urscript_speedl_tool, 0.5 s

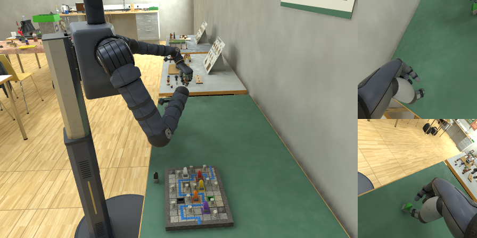R -65 657 1248, 0 100 -1, -48 0 88, 9, tips 15 30 124, 15 64 125, 6 43 74, -10 40 66, -21 39 59. L 23 590 1666, 0 100 0, -70 0 71, 8, tips 15 -30 124, 15 -64 126, 6 -43 74, -10 -40 66, -21 -39 60. Base. Camera 732, -2 46 89, 100 3 0

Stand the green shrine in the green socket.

speedl(in_tool([0.000, -0.001, 0.028, 0.01, -0.01, -0.01]), a=5) # right
rq_move(231) # right
set_thumb([0.000, 0.000, 0.000]) # right
set_index([0.000, 0.000, 0.000]) # right
set_middle([0.000, 0.000, 0.000]) # right
set_ring([0.000, 0.000, 0.000]) # right
set_little([0.000, 0.000, 0.000]) # right
speedl(in_tool([0.000, 0.000, 0.000, 0.00, 0.00, 0.00]), a=5) # left
rq_move(233) # left
set_thumb([0.000, 0.000, 0.000]) # left
set_index([0.000, 0.000, 0.000]) # left
set_middle([0.000, 0.000, 0.000]) # left
set_ring([0.000, 0.000, 0.000]) # left
set_little([0.000, 0.000, 0.000]) # left
set_base([0.000, 0.000, 0.000])
